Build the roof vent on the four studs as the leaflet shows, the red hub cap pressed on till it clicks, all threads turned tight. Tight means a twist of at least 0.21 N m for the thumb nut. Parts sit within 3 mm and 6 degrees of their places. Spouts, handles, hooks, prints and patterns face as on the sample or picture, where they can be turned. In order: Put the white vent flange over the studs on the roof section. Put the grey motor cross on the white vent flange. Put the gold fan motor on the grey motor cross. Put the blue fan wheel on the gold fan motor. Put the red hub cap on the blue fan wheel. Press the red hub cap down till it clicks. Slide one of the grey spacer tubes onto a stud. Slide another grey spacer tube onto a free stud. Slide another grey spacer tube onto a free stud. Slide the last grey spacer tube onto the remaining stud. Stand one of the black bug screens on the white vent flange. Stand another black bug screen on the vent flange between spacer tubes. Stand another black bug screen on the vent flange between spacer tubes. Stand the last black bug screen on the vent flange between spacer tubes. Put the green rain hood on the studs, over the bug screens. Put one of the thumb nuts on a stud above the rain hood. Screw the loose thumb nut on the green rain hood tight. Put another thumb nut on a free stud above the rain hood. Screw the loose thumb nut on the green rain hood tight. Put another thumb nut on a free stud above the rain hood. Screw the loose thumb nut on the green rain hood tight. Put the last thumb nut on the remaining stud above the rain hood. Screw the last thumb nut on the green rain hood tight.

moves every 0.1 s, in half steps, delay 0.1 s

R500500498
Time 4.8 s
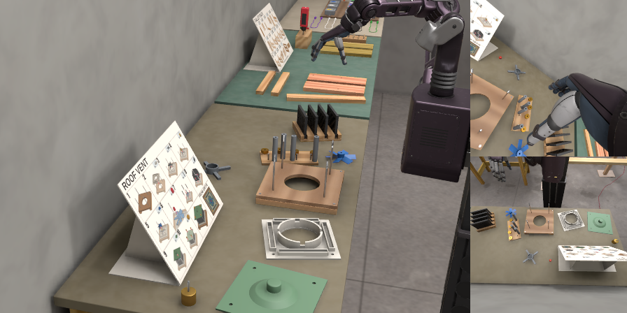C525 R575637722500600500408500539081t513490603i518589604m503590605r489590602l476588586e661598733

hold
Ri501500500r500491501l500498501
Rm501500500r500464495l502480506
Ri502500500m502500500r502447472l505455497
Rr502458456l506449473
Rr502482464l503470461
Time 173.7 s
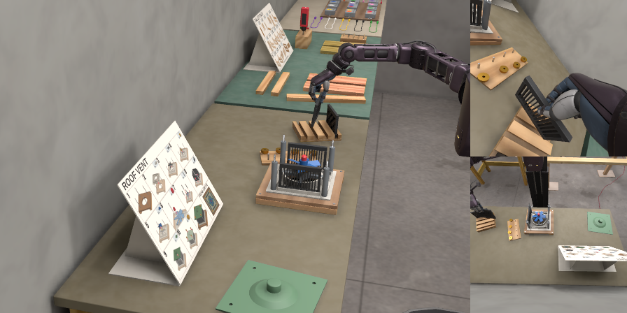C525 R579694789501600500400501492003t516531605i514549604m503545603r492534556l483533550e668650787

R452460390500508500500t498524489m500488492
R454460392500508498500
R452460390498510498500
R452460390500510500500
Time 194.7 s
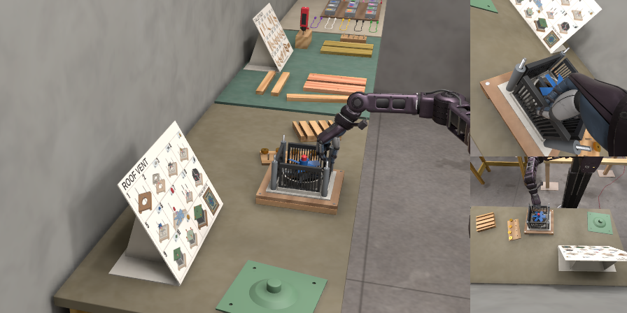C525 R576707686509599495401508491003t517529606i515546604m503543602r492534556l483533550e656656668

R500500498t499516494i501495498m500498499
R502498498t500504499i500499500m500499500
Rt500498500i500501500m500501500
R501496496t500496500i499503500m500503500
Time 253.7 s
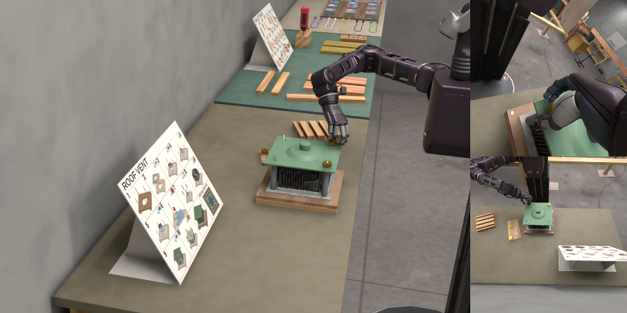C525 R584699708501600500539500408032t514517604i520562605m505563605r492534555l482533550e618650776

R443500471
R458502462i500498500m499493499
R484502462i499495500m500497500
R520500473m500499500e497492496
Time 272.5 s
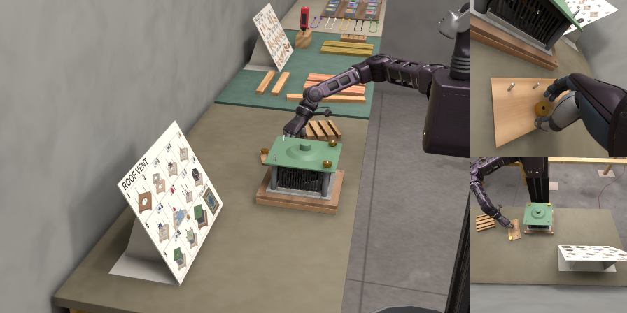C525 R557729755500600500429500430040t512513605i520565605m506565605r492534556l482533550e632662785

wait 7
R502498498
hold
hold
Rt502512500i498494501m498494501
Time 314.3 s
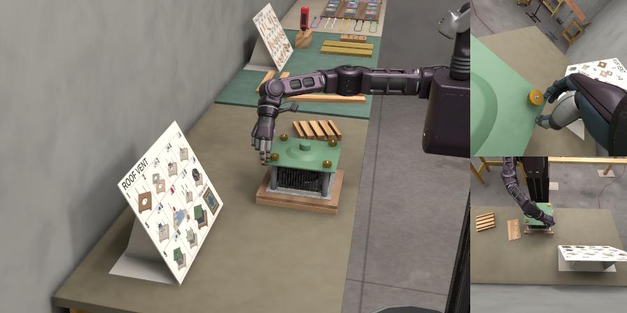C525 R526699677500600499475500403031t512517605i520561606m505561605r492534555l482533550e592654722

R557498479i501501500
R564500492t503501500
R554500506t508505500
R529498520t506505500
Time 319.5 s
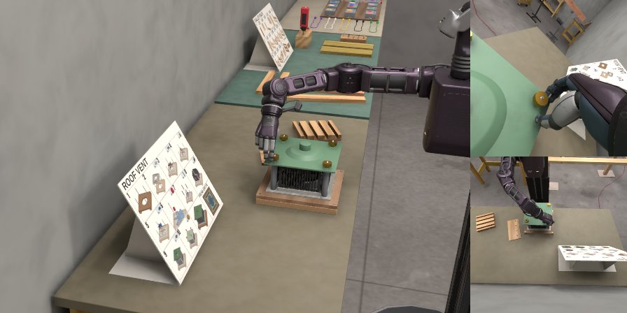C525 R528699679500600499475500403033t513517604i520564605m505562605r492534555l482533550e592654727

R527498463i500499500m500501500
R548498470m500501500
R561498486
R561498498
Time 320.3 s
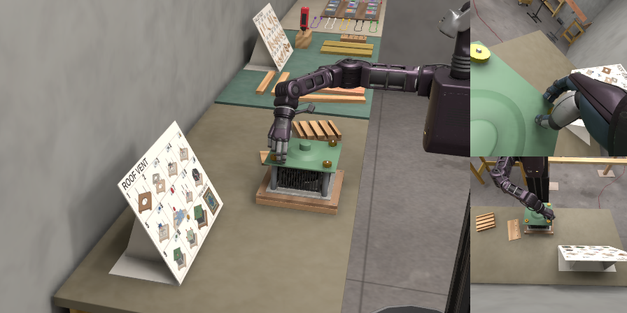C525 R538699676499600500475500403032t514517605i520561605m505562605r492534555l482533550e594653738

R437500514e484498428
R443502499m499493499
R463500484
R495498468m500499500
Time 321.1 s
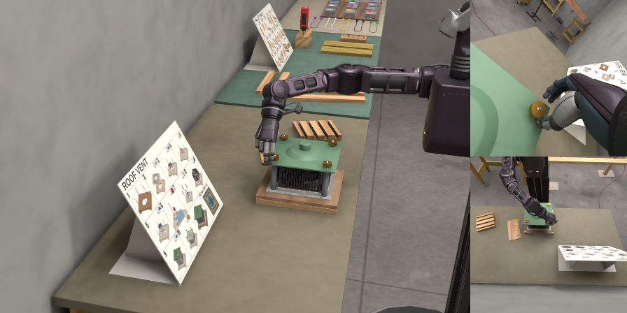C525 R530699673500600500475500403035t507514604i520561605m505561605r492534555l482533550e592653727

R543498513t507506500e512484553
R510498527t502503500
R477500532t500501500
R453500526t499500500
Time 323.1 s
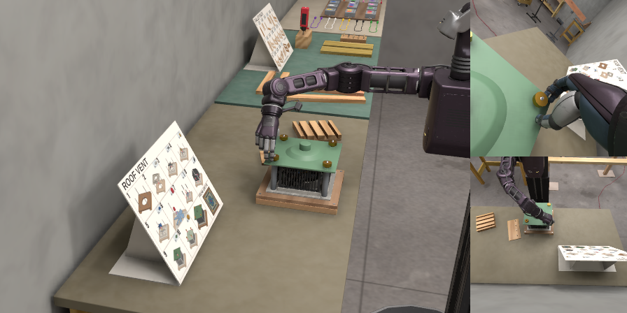C525 R528699679500600499475500403033t513517604i520563605m505562605r492534555l482533550e592654727

R526496461
R548496470
R561498486
R561500498t506503500
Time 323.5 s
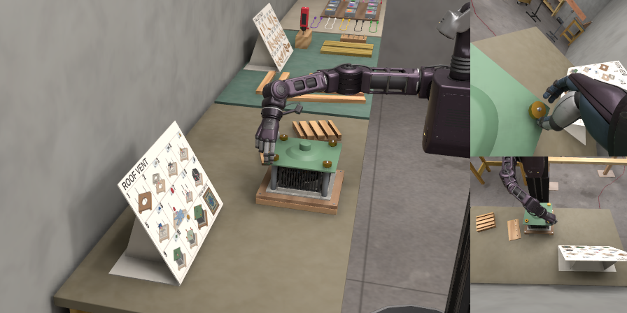C525 R530699673500600500475500403035t507514604i520561605m505561605r492534555l482533550e592653727

R543498513t507506500e512482553
R510498527t502503500e506484527
R477500534t500501500
R463500520t499500500
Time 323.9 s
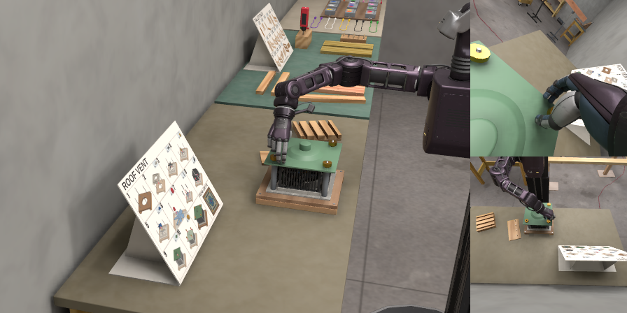C525 R538699676500600500475500403032t514517604i520561605m505561605r492534555l482533550e594650738

R469502497
R483502482
Rm499496499
R501498492m500499500
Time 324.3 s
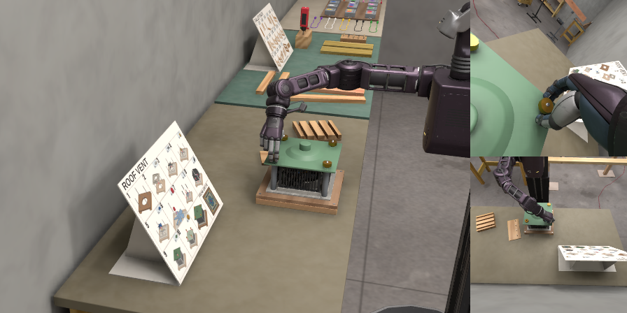C525 R532699677500600500475500403032t513517604i520562605m506562605r492534555l482533550e593652732

R502498498
Rm500501500
Rt500505500i500496500m500495500
R502500498
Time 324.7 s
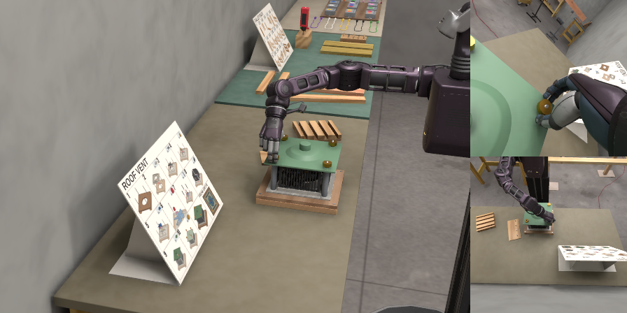C525 R532699676500600500475500403031t513518604i520561605m505561605r492534555l482533550e593652731

R502500498t500505500i500496500m500495500
Rt500499500i500496500m500495500
Rt500499500i500495500m500499500
R502500498t500505499i500499500m500498499
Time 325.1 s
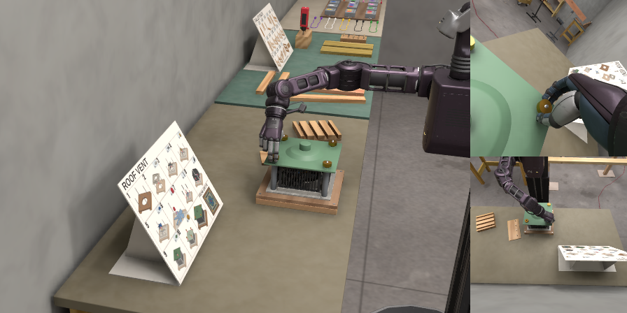C525 R532699676500600500475500403024t513520605i520556605m505556606r492534555l482533550e593652731

Rt501517495i499495498m500494497r500500498l500500499
Rt502523493i499492497m500491496l501500498
R502500498t502521494r500500497
Ri498491498m499491497l501500498
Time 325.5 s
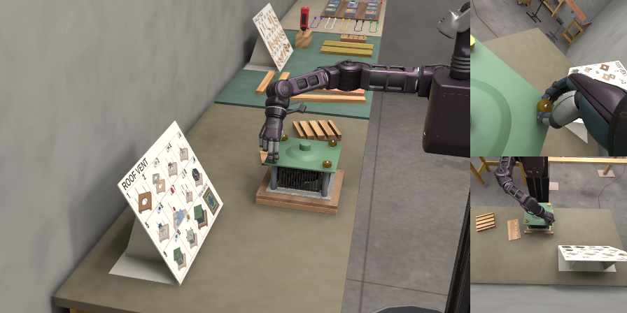C525 R532700676500600500475500403020t513523604i520556605m506555605r492534554l483533549e593652731

R501500496t502519494r500500498l500500498
Rr500500498l500500498
Rt502521493i499490497r499500498l500500498
Rt502523491i499489496m500490496r499500498l500500498
Rt503526490i499487496m500489495r500500498
Rt503527489m500489495r500501498l500501498
Ri498487496r500501498
R501500496502510500500
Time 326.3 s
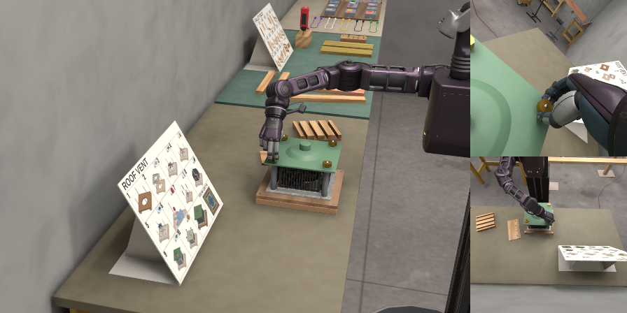C525 R532700676500600500475500403019t513523604i520555605m505554605r492534549l482533544e593652731

R501500496502532500500
R501500496500552500500
R503500495498562500500e509454531
R501500496498562500500
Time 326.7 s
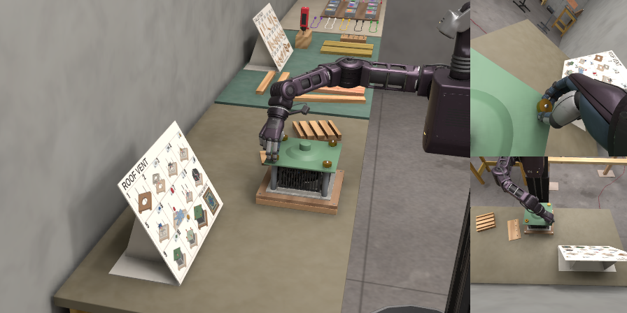C525 R532700676500600501457501410019t512523604i520555605m505554605r492535548l482534543e594650735

R501500496500562500500
R501500496500562500500
R501500496500562500500e506444477
R501500496500562500500e502466477
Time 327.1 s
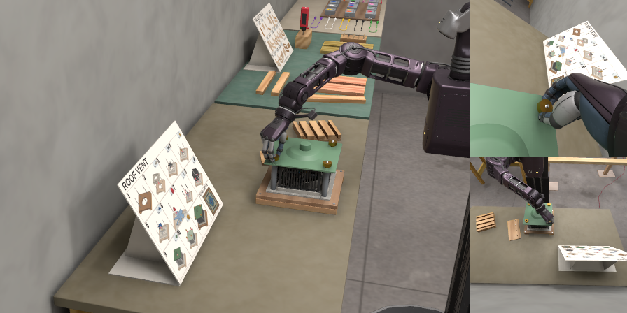C525 R532700676500600500425500434019t510523604i520555605m505554605r492535548l482534543e595638736

R501500496502562500500e499486478
R499500496502562500500t508527489r500501499l500501499e496498476
R499500496500562502500
R501500496500562502500e493506469
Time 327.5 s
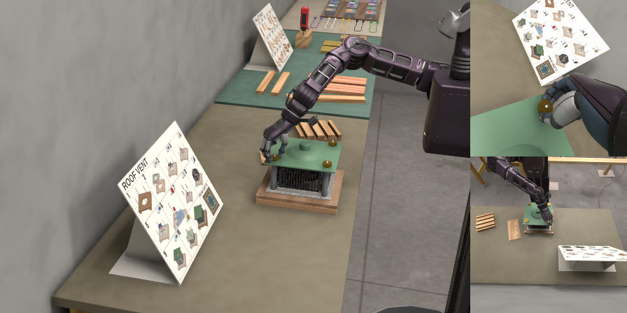C525 R532700676501600500404501471018t509524604i520554605m505554605r492535548l482534543e595634732

R499500496502562500500e491520469
R499500496502564500500e489532469
R500500498500562500500t511527489r500501500e486538466
R500500498500564500500e488544461
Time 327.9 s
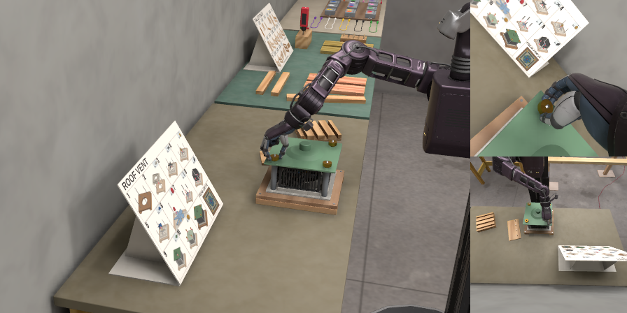C525 R532700676500600500401500512018t507524604i520554605m505555605r492535547l482535543e594636726

R502500498500564500500t514527490m500487495
R501500496502552500500
R501500496502530500500t515527489
hold
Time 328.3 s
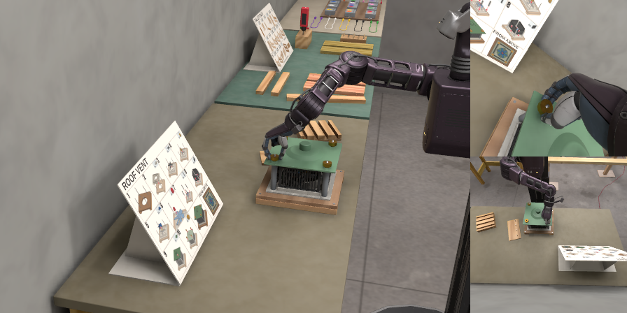C525 R532700676500600500413500549018t506524603i520554605m506555605r492536547l482535543e592642719

Rt518527489i497488495m498486494
hold
Rt513522492i498490496m499489495
Rt506509498i500496499m500496498
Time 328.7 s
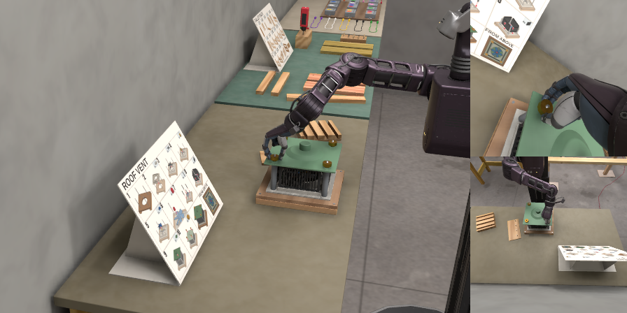C525 R532700676500600500415500553018t506524603i520554605m505555605r492536547l482535543e592643717

Rt500499500i501501500m501501500
Rt500497500i500503500m501503500
Rt501495500i500505500m501504500
R502500500500502500500t505492500i500508500m500507500r500500502l500499503
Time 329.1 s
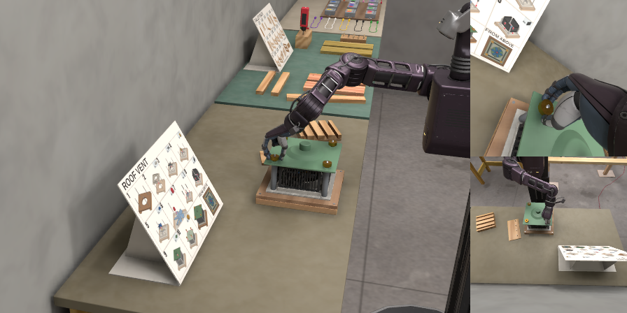C525 R532700675500600500415500553023t504522603i521556605m506558605r492536547l482535543e592643717

R502498500t506494501i499505501r500500503l500499502
Rt505497501m499502500r500499503l500499505
Rt503500501r500498505l500499503
Rt502501500
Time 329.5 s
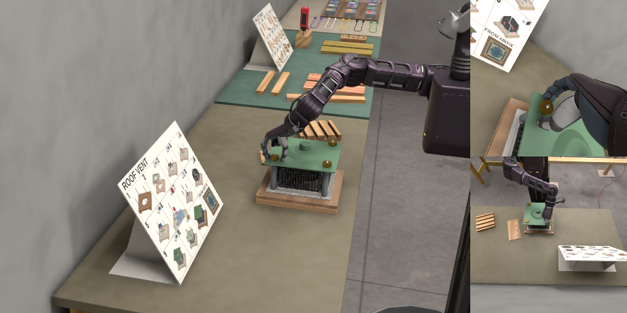C525 R532700675500600500416500554035t511515604i520562606m506563605r492536550l482533546e592643717

Rm500499500r500499504l501500501
R502500500l501500501
R502500500500496498500l500500501
R502500500500474498500l500500502
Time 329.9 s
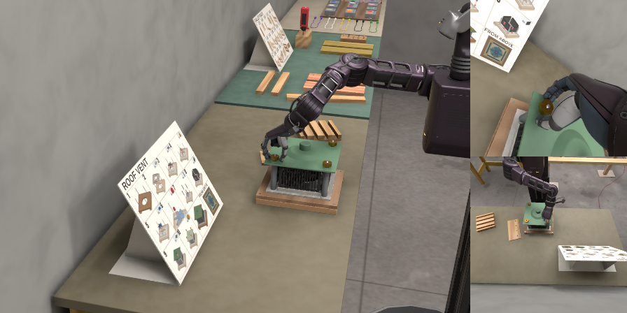C525 R532700676500600500416500554033t512516604i520562606m505562605r492534555l482533548e592643717

R502500498500446500500e500510553
R504500499500428500500e503520572
R504498499500424500500
R502498500500422500500
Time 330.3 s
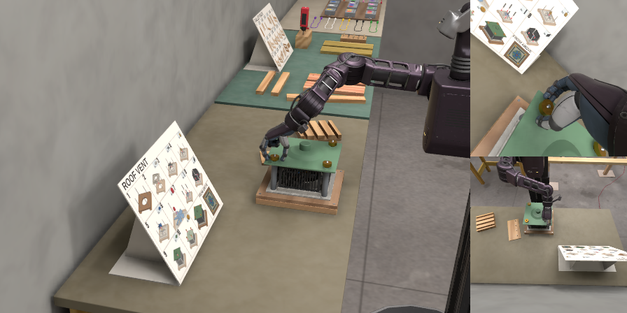C525 R532700676501600500402501520033t512516604i520562606m505562605r492534555l482533550e592644725

R502498498500422500500
R502500500500422500500
R502498500498426502500
R500500500498450502500
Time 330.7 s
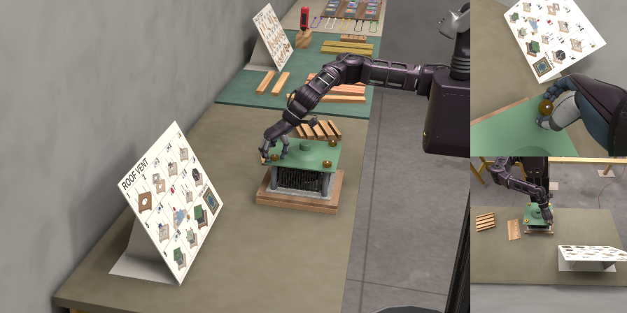C525 R532700676501600501405501468033t512516604i520562606m505562605r492534555l482533550e594647736

R500498498
hold
hold
hold
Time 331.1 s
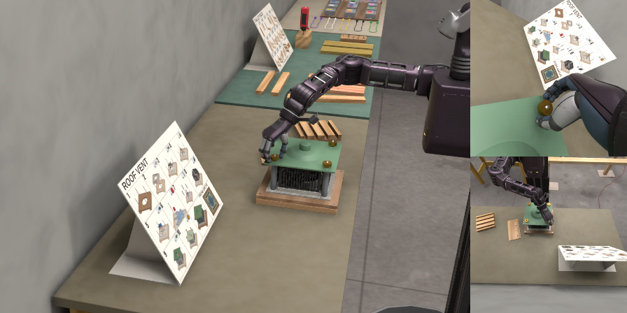C525 R532700676500600500411500454033t512516604i520562606m505562605r492534555l482533550e595650739

hold
R502500500500498500500
hold
R504500499502500500500
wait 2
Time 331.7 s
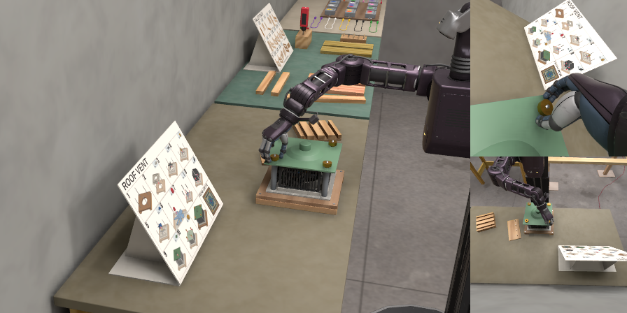C525 R532700676500600500412500453033t512516604i520562606m505562605r492534555l482533550e595650739

hold
R500498500498500500500t501504500i500494500m500495500
R500496500
Rt500504500i500494500m500495500
Rt500503500i500494500m500495500
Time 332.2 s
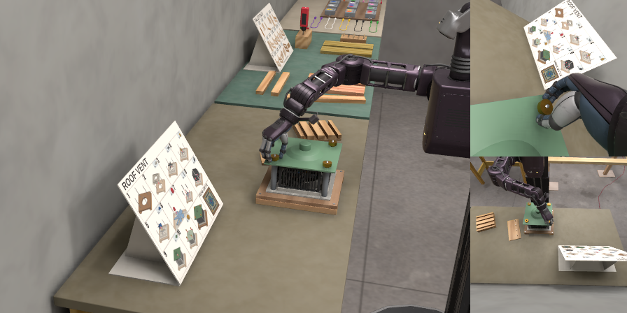C525 R532700676500600500412500453027t513519604i520558606m505559605r492534555l482533550e595650739

Rt500501500i500496500m500495500
Rt500499500i500499499m500495500
Rt501510498i499493498m500496498
R504500499500508500500t502520494i498489496m499493496r500500497l500500498
R504498499500522500500t502522493i498488496m499492495l501500498
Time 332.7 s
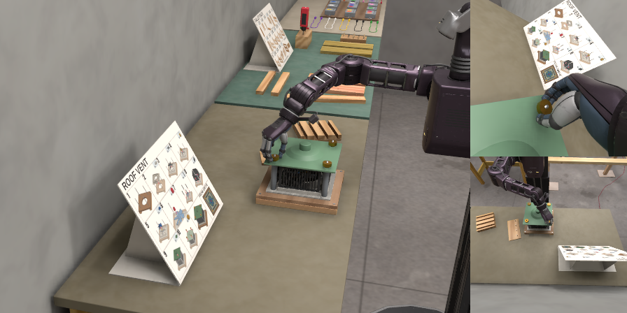C525 R532700676500600500411500453022t512520604i520555606m506554606r492534555l482533550e595650739

R502498498500532500500t503519495m500492497
R502498498500538500500t504518495r500500498l501500498
R502498500500538500500t506521493i498488496m500490496r500500498
R502498500500538500500t507524492i498487496m499488495r500500498l500500498
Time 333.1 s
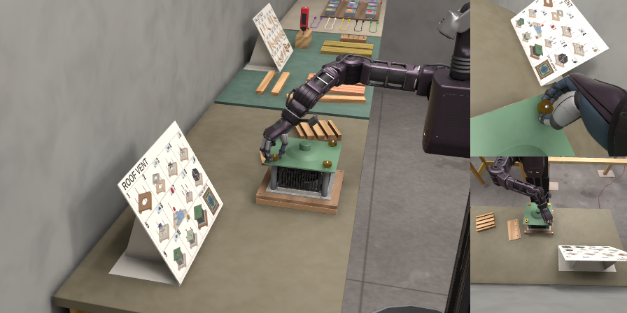C525 R532700676500600499404500470020t509522604i520554605m506555605r492534552l483533548e594649738

R500498500500540500500t508526490i498486495m499487494r500500498l500500498
R500498502502540500500m499486494r500500498
R503498504502540500500t507526490r500500498l500500498
R503498504500540500500r499501498e495484470
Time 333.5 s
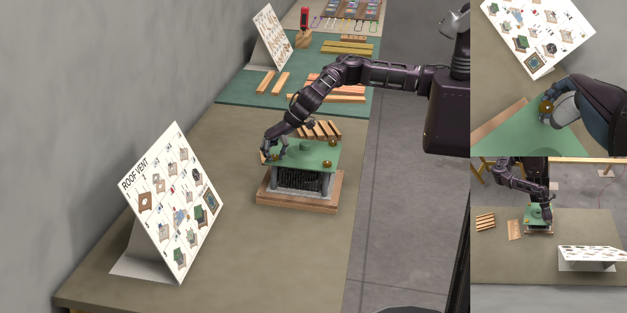C525 R532700675500600499400500496018t510523604i520552605m506555605r492534550l483533545e593648733

R501498504500540500500
R501498506502540500500t510525491m498484493l500501499
R503498506502534500500
R503498508502526500500t513525490i498490496m498483492r500501499
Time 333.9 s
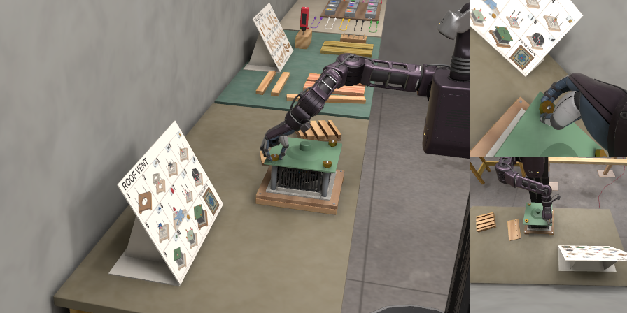C525 R532700675500600499402500522018t507523603i520550605m507557605r491535548l482533544e593646727

R503498508500518500500e500492488
R504498501500494500500e501500504
R502498502500488500500t514526490r500501500l500501500
hold
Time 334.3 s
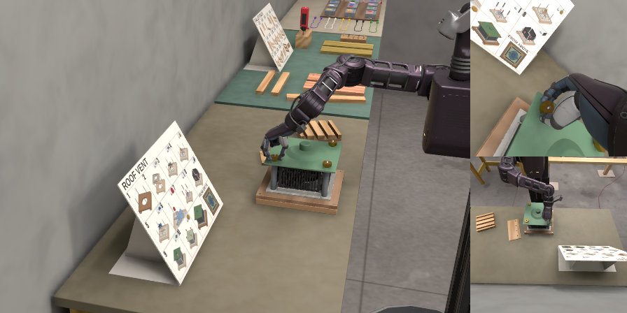C525 R532700675500600500405500530018t508523603i521550604m507557605r491535547l482534543e592645725

hold
hold
Rt507514496i498495498m498491496
Rt500499500i500500501m500499500
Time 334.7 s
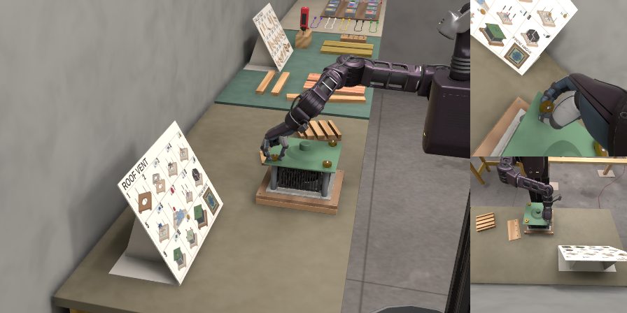C525 R532700675500600499404500527018t510523604i521550605m507557605r492536547l482535543e592646726

Rt500498500i500502500m500502500
Rt501496500i500504500m501504500
Rt501492500i501512500m500509500r500500501l500500501
Rt502493500i500513500m499507500r500500503l500500503
Rt502496501i499509500m499502500r500499504l500499503
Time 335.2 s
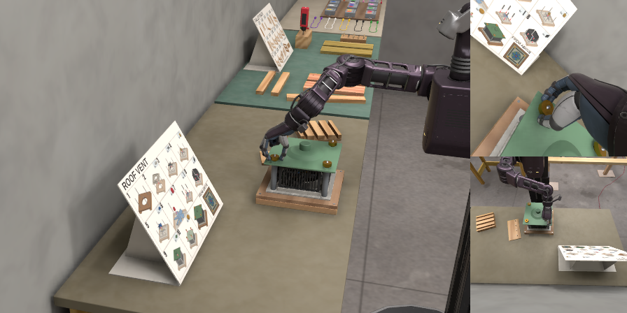C525 R532700675500600499404500527029t510518604i522556605m507562605r492536547l482535543e592646726

Ri498503500m499499500r500497504l501498504
Rt501501500i499500500r500498503l501499503
Rr500499504l501499502
R504492497i500499500l500500501
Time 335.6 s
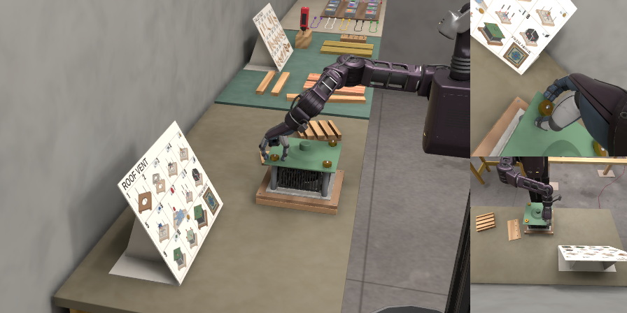C525 R532700675500600499404500527038t512514605i520565605m506564606r492534552l482533548e592646726

R504480497l500500502
R498458500
R486434504
R473418506
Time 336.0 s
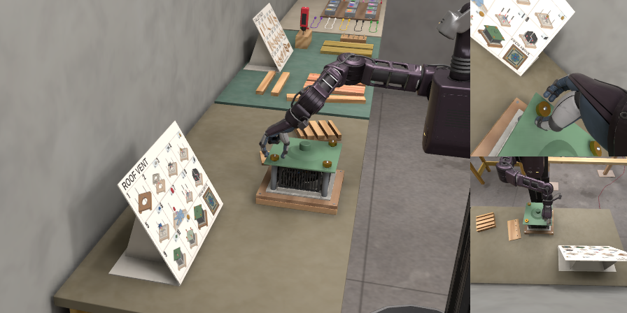C525 R532696675500600500404500527037t512515604i520564605m506564606r492534555l482533550e593644726

R461414508
R461430508
R469450507
R482472503
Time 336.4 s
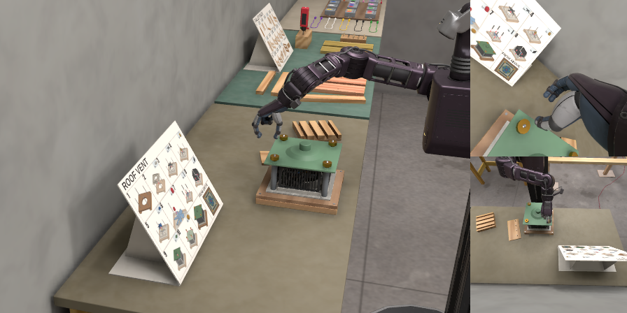C525 R525681677500600499404501527037t512515604i520564605m506564606r492534555l482533550e593638722

R492488501
R500496500
hold
hold
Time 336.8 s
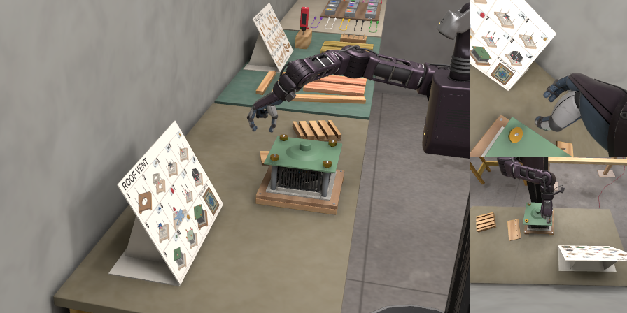C525 R522677678500600499404500527037t512515604i520564605m506564606r492534555l482533550e593637720

hold
hold
hold
hold
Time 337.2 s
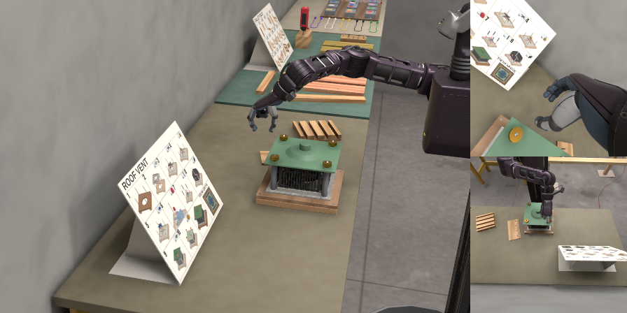C525 R522677678500600499404500527037t512515604i520564605m506564606r492534555l482533550e593637720

hold
hold
hold
hold
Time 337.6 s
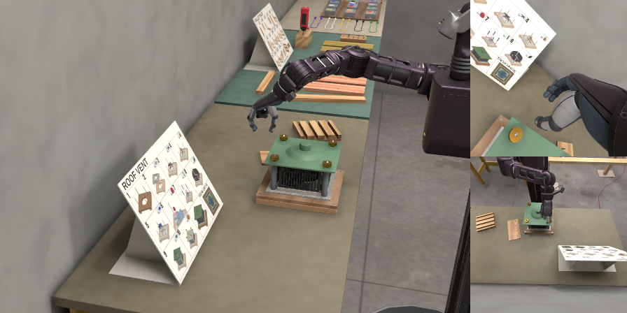C525 R522677678500600499404500527037t512515604i520564605m506564606r492534555l482533550e593637720

done
